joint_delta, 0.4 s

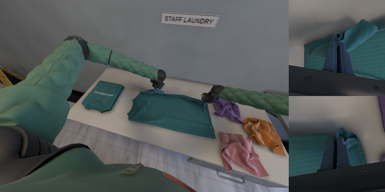R joints 78 52 -109 98 60 -53 57, 811 -322 865, 32 1 -95, 5 -100 1, 4. L joints 87 33 -114 103 56 -70 56, 797 110 933, 37 14 -92, -39 -87 -29, 3. Torso joints 830. Base. Head 16 49. Camera 141 20 1585, 62 18 -76, 28 -96 0

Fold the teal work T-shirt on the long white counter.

R450547513581245543669497 L478522463622282435670498 T501 B500500500
